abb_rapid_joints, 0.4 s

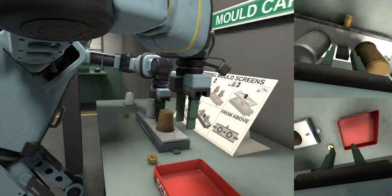R joints -23 106 53 118 100 -87 -139, 415 -391 168, 0 0 -100, -1 -100 0, 44. L joints 108 -4 -87 78 81 -92 81, 467 -96 81, 1 0 -100, -1 -100 0, 43. Torso joints 412. Base. Camera 187 -752 318, 31 92 -23, 95 -31 4
T_ROB_R: MoveAbsJ [-23.5,105.7,53.1,117.9,100.0,-87.3,-139.4], vmax, fine, tool0;
T_ROB_R: g_MoveTo 44.0;
T_ROB_L: MoveAbsJ [108.4,-3.5,-86.7,78.0,81.4,-92.3,80.8], vmax, fine, tool0;
T_ROB_L: g_MoveTo 43.0;
Set_torso [412.1];
Set_base [0.0,0.0,0.0];

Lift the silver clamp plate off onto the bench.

T_ROB_L: MoveAbsJ [107.5,-3.5,-87.2,77.8,80.6,-91.5,80.6], vmax, fine, tool0;
Set_base [-0.1,0.2,0.0];
